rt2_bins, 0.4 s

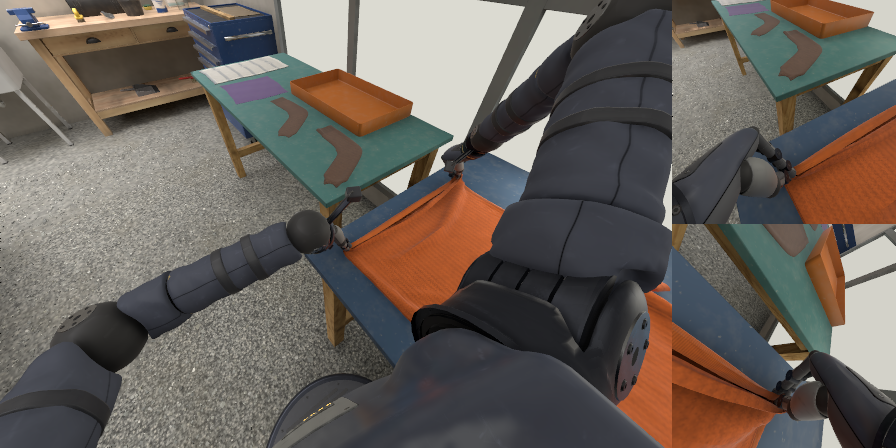R 398 -725 827, -20 -40 -89, 98 -16 -15, 0, tips 14 42 125, 23 49 125, 7 52 126, -10 43 56, -22 42 51. L 380 -262 828, -30 -46 -84, -95 12 27, 0, tips 12 -44 123, 22 -43 123, 7 -55 126, -10 -43 56, -22 -42 51. Base. Head -35 50. Camera 113 -45 1323, 53 -37 -77, -57 -82 0

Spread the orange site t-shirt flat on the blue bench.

0 130 128 129 130 176 141 255 128 128 128 128 128 128 128 128 128 128 128 128 128 128 128 130 128 129 131 168 135 255 128 128 128 128 128 128 128 128 128 128 128 128 128 128 128 128 128 128 128 128
